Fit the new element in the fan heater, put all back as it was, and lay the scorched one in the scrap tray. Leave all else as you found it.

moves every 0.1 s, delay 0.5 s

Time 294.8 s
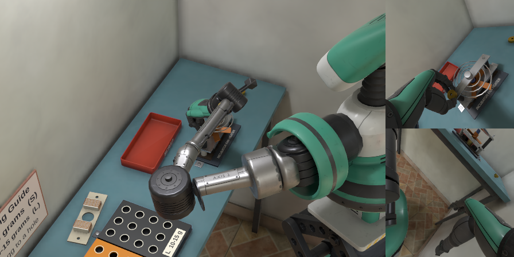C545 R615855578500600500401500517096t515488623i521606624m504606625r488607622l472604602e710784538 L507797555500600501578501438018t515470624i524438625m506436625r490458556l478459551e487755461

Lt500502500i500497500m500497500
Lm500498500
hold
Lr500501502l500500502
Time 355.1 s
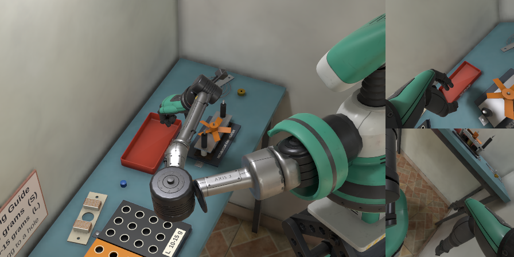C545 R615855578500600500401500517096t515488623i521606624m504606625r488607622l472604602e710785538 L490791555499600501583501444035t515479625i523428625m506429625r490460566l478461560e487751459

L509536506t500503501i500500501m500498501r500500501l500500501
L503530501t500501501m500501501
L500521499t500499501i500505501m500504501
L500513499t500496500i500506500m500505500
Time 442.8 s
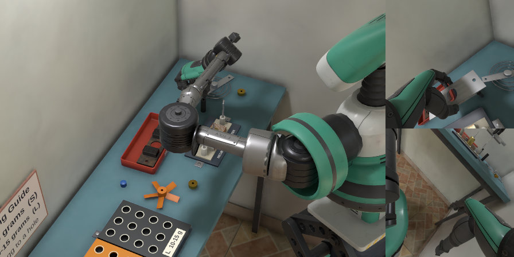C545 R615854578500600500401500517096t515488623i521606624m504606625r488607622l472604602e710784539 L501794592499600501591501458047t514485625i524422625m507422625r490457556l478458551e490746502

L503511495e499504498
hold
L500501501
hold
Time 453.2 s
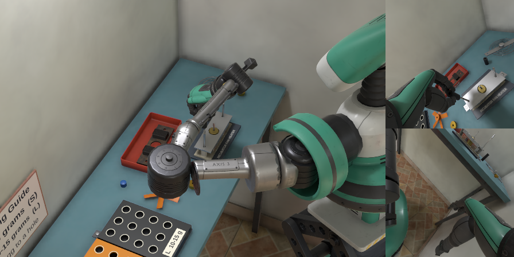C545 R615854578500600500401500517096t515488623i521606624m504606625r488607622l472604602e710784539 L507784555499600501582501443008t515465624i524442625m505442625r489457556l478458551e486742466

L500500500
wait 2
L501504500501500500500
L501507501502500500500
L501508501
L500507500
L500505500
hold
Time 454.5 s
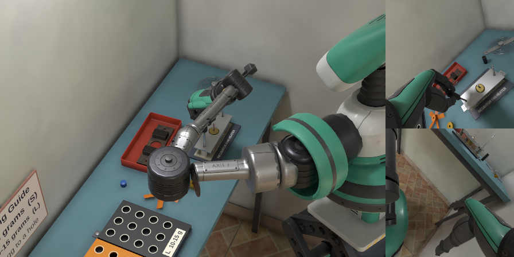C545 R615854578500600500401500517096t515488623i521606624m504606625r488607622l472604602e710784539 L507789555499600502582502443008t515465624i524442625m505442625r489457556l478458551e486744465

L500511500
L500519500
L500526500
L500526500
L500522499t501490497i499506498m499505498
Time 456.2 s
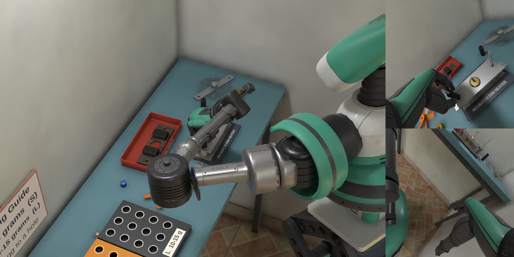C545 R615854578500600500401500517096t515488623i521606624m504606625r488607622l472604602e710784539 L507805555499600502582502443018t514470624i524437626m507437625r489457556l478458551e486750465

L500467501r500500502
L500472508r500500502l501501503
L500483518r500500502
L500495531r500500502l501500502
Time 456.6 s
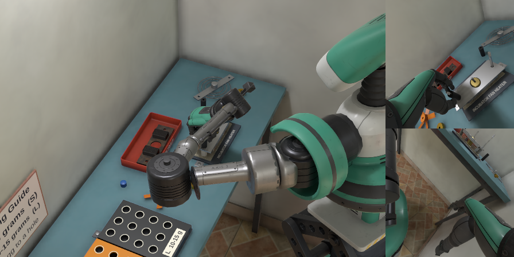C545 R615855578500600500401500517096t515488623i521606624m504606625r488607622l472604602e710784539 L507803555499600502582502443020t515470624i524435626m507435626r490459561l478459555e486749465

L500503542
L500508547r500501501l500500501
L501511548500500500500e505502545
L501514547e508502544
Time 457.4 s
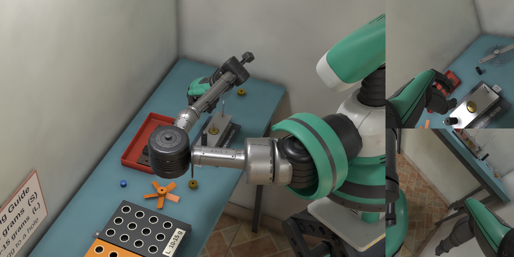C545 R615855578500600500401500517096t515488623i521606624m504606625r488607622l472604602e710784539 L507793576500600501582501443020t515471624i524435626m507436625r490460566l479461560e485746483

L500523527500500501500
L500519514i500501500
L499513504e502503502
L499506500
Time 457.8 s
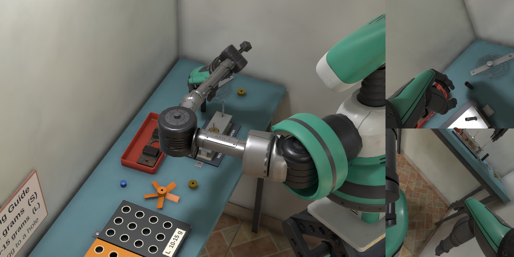C545 R615854578500600500401500517096t515488623i521606624m504606625r488607622l472604602e710784539 L507800596500600500582500443020t515471624i524435626m507436625r490460566l478461560e490748502

hold
hold
hold
hold
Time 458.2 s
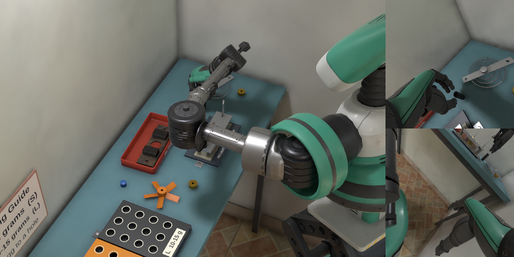C545 R615855578500600500401500517096t515488623i521606624m504606625r488607622l472604602e710784539 L507809606500600500582500443020t515471624i524436626m507436625r490460566l478461560e495752512

L500504500
L500508501
L500511502
L499511502t500498500i500503500m500503500
L499510500t500495500i500506500m500506500
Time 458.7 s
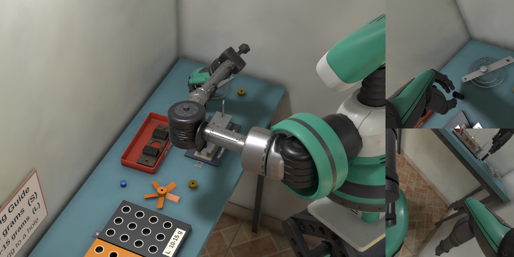C545 R615855578500600500401500517096t515488623i521606624m504606625r488607622l472604602e710784539 L507810606499600500582501443019t515471624i524436626m507436625r490460566l478461560e495752512

L500508499
Lt500496500i500506500m500506500
L500502500t500499500i500502500m500501500
Lt500494498i499503498m500503498l501500499
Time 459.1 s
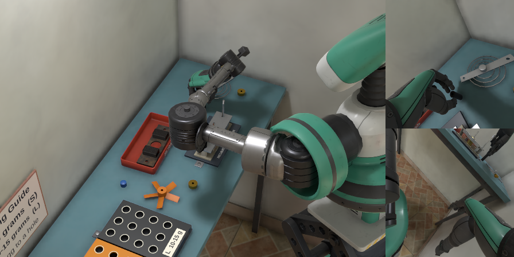C545 R615854578500600500401500517096t515488623i521606624m504606625r488607622l472604602e710784539 L507813606500600500582500443019t515471624i524436626m507436625r490460566l478461560e496754513

Lt501488496i498505498m499504497r500500497l501500497
Lt501485495i498506498m499506497
Li499506498r500500497
Li499508498r500500497l501499497
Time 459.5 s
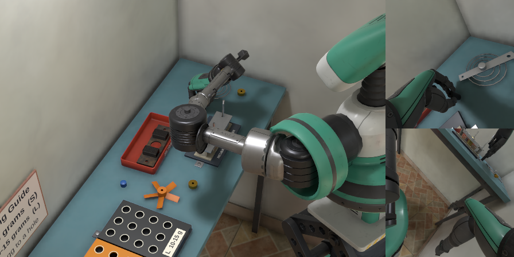C545 R615854578500600500401500517096t515488623i521606624m504606625r488607622l472604602e710784539 L507816606499600500582501443011t515468625i524441626m507441626r490460566l478461560e496755513

Li499508497
L500498500r500500497
L502492498i498507497r500499497l500500498
L504484495
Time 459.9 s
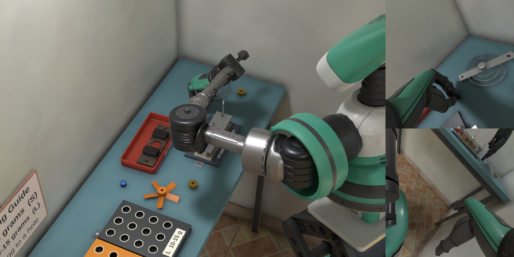C545 R615855578500600500401500517096t515488623i521606624m504606625r488607622l472604602e710784539 L507816606499600500582501443008t515466624i524442626m506442625r490460563l479461557e496755513

L507470490t502487496r500499497l500500498e494485493
L511459486e493480491
L515453482e493480490
L517453478r500499499l500499499e494481490
L519456475e495482490
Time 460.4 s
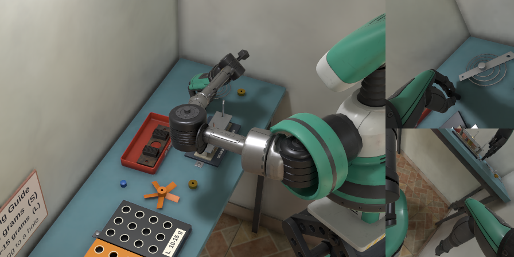C545 R615855578500600500401500517096t515488623i521606624m504606625r488607622l472604602e710784539 L507815606499600500582501443008t515466624i524443625m506442625r490460560l479460554e496755513

L520461475e496484491
L518475478r499499499l500499499e496490492
L514489483
L507502491
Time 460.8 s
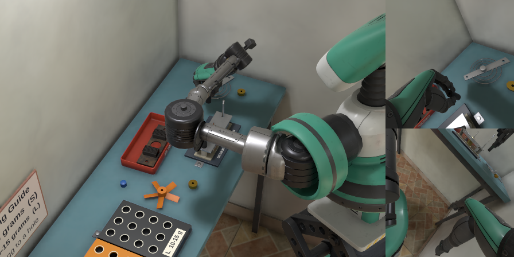C545 R615854578500600500401500517096t515488623i521606624m504606625r488607622l472604602e710784539 L512799600499600501582501443008t515466624i524442625m506442625r490459557l479460552e493748509

L502508497
L500507499
hold
L500500500
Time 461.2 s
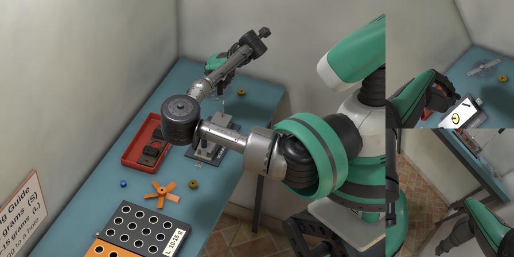C545 R615855578500600500401500517096t515488623i521606624m504606625r488607622l472604602e710784539 L520784590499600501582501443008t515466624i524442625m506442625r490458557l478459551e491742505

hold
hold
hold
hold
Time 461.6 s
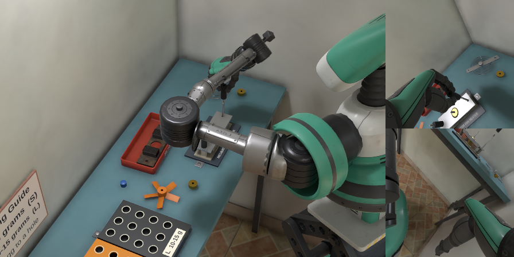C545 R615855578500600500401500517096t515488623i521606624m504606625r488607622l472604602e710784539 L522786587499600500582501443008t515466624i524442625m506442625r489458556l478459551e491743505

L500504501501500500500
L501507501
L500508501
L500507500
L500505500500500501500
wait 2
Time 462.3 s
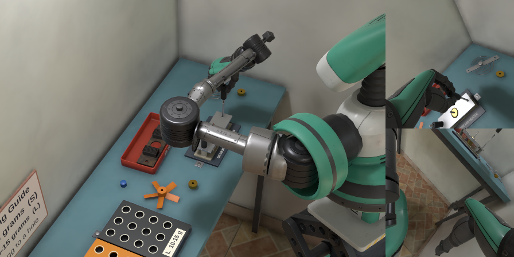C545 R615854578500600500401500517096t515488623i521606624m504606625r488607622l472604602e710784539 L522786588499600501582501443008t515466624i524442625m506442625r489458556l478459551e491743505

hold
hold
L500504500
L500511500
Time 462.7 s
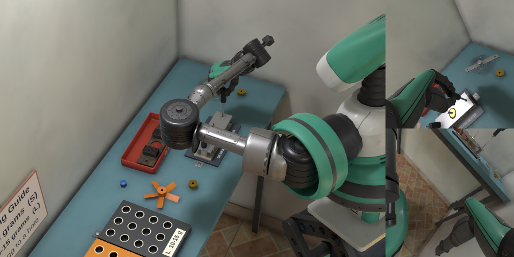C545 R615854578500600500401500517096t515488623i521606624m504606625r488607622l472604602e710784539 L522789588499600501582502443008t515466624i524442625m506442625r489458556l478459551e491744505

L500520500
L500526499e500508499
L500526499
L500522500t501490497i499505498m500504498r500499500
L500517500t500496499i500502499m500501499r500499500
L500510500t500501500i500499500m500499500r500501500
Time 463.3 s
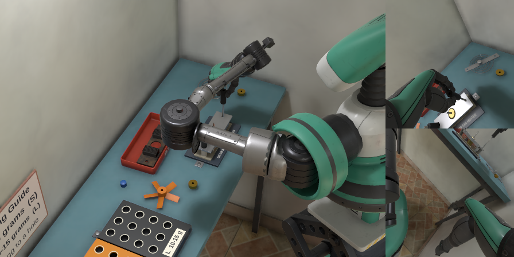C545 R615854578500600500401500517096t515488623i521606624m504606625r488607622l472604602e710784539 L522792588498600501582502443008t515466624i524442625m506442625r489458556l478459551e491745505

L500504500t500501500i500499500m500499500r500501500
L500501500t500502500i500498500m500498500
Lt500502500i500497500m500497500
Lt500503500i500497500m500496500
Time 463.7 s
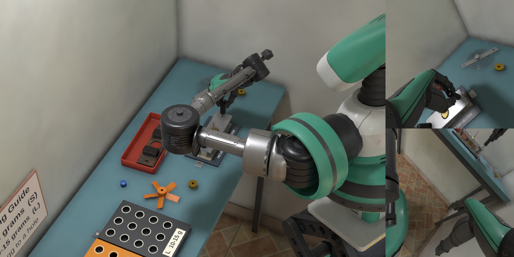C545 R615855578500600500401500517096t515488623i521606624m504606625r488607622l472604602e710784539 L522803588499600501582502443008t515466624i524442625m506442625r490458556l478459551e491749505

Li500496500r500500501l500500501
Lt500501500m500497500r500500503l500501503
L500498500r500501503l501503504
L500493500r500501507l501502505
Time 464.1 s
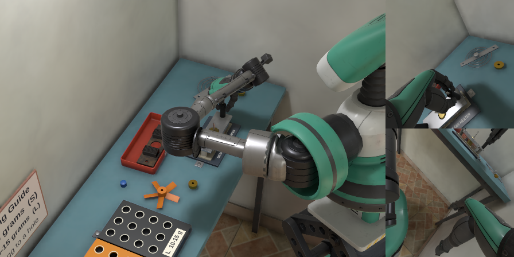C545 R615854578500600500401500517096t515488623i521606624m504606625r488607622l472604602e710784539 L522805588499600501582502443012t515468624i524441625m506441625r490458556l478459551e492751505

L500485500t500503500i500497500m500497500l501501503
L500474500t500504500i500496500m500496500
L500465498r500500502l500500502e498484498
L496462494500501500500r500500502e496482493
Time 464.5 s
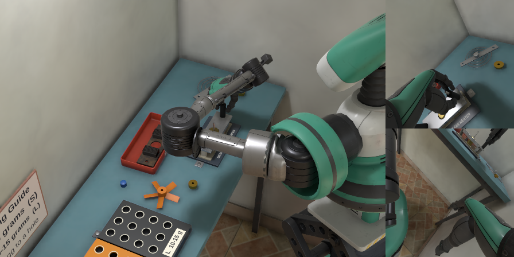C545 R615854578500600500401500517096t515488623i521606624m504606625r488607622l472604602e710784539 L522805588499600501582502443019t515471624i524436625m506437625r490458557l478459552e492751505

L492467487e493485484
L484479475500502499500l501500502e490492470
L477491464e487498455
L473502458500502500500e489502447
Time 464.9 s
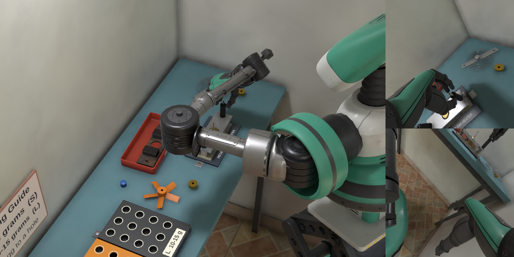C545 R615855578500600500401500517096t515488623i521606624m504606625r488607622l472604602e710784539 L522799588499600501582502443023t515472624i524434625m506434625r490459564l478461556e491749505

L473508457499502500500
L473512458499502500500
L473514459499502500500
L474516459499502500500
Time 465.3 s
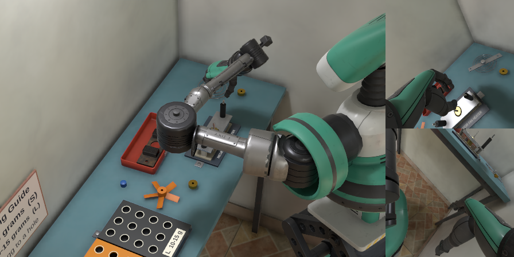C545 R615854578500600500401500517096t515488623i521606624m504606625r488607622l472604602e710784539 L518786582499600501581502442027t515474624i524432625m506432625r490459565l478461558e488742497

L474516459500502500500
L474517459500502500500
L474518460500502499500
L475519461
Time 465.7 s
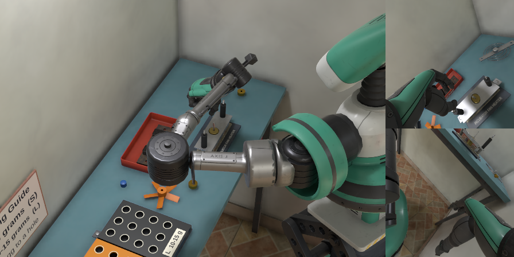C545 R615854578500600500401500517096t515488623i521606624m504606625r488607622l472604602e710784539 L508788566499600501580502440027t515474624i524432625m506432625r490459566l479461559e485744473

L475520461500501500500
L475522461499502500500e529496461
L476523463499502500500e527497469
L479523468500502500500
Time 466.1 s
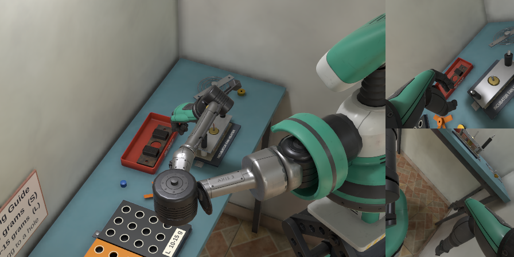C545 R615854578500600500401500517096t515488623i521606624m504606625r488607622l472604602e710784539 L495795546499600501577502437027t515474624i524432625m506432625r490459566l479461559e491746447

L484523475
L491520486
L497513496
L500506500500500500500
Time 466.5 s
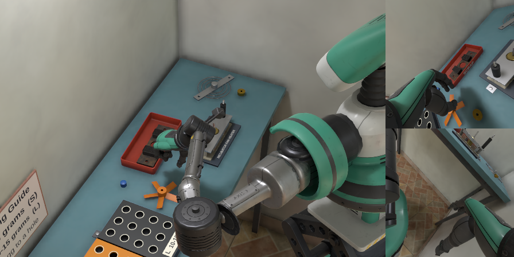C545 R615854578500600500401500517096t515488623i521606624m504606625r488607622l472604602e710784539 L484805529500600500576501435027t515474624i524432625m506432625r490459566l479461559e503744427

hold
L500500500
hold
hold
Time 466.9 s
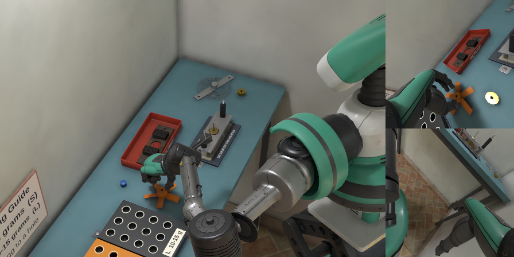C545 R615854578500600500401500517096t515488623i521606624m504606625r488607622l472604602e710784539 L477813518500600500574500433027t515474624i524432625m506432625r490459566l479461559e510742420

hold
L500503500
L500506500
L500508500
L500509500t500498500i500502500m500502500
L501509500t500492500i500508500m500508500
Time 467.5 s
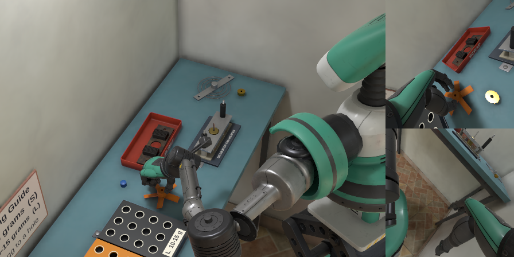C545 R615854578500600500401500517096t515488623i521606624m504606625r488607622l472604602e710784539 L477816518500600501574501433027t515474624i524432625m506432625r490459566l479461559e510742421

L500507500t501498500i500501500m501500500
Lt501493498i499503499m500502499r500500499l500500499
L500501500t502487496i499505498m500504498r500500497l500500497
Lt502484495i499508497m500507497l501500497
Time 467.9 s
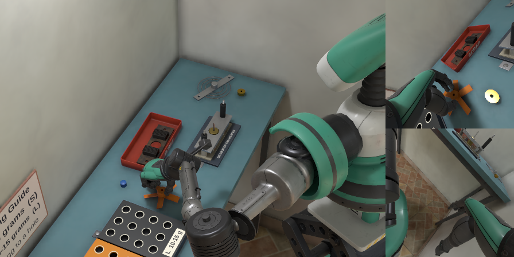C545 R615854578500600500401500517096t515488623i521606624m504606625r488607622l472604602e710784539 L477819518500600501574501433027t515474624i524432625m506432625r490459566l479461559e509742421

Lt501486496i499509498m500506498r500500497
Lr500500497l501499497
hold
Lr500500497
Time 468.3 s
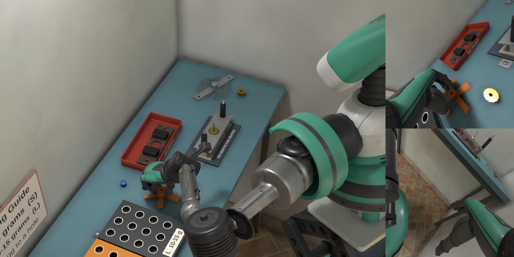C545 R615854578500600500401500517096t515488623i521606624m504606625r488607622l472604602e710784539 L477821518500600501574501433020t515470624i524435625m506435624r490459565l479461559e508743422

Lr500499497l500500498
L500499500
L501494502
L503486505r500499498l500499498
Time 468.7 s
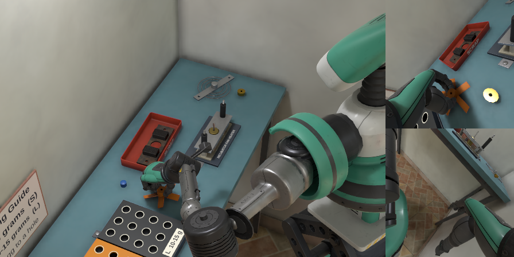C545 R615854578500600500401500517096t515488623i521606624m504606625r488607622l472604602e710784539 L477821518500600501574501433017t515468623i524435625m506436624r490459561l479461555e508743422

L506474509
L510464513
L512459517499499500500r499499499l500499499e494504506
L515458521e489506510
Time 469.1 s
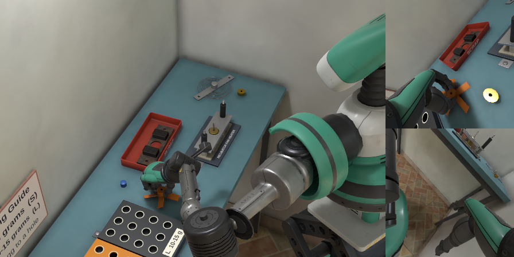C545 R615854578500600500401500517096t515488623i521606624m504606625r488607622l472604602e710784539 L477821518500600501574500433017t515468623i524435625m506437624r490459558l479460553e508743422

L517460525
L519464528500499500500
L522469532
L525474535
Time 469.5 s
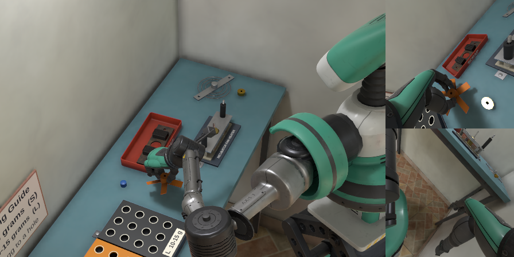C545 R615854578500600500401500517096t515488623i521606624m504606625r488607622l472604602e710784539 L480808523499600500575501433017t515468623i524435625m506437624r490458557l478459551e508742422

L526480537
L527486539500499500500
L528492540e480497557
L529498541e486496560
